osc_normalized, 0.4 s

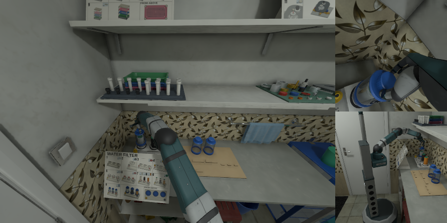R 806 182 232, 3 1 -100, 98 22 4, 28, tips 15 17 124, 15 76 125, 7 45 62. Base. Camera 28 149 847, 83 -23 -50, -27 -96 0

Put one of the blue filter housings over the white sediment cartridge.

[0.030, 0.002, -0.131, -0.018, 0.045, 0.001, 0.73, 0.000, 0.000, 0.000, 0.000, 0.000, 0.000, 0.000, 0.000, 0.000, 0.000, 0.000, 0.000]
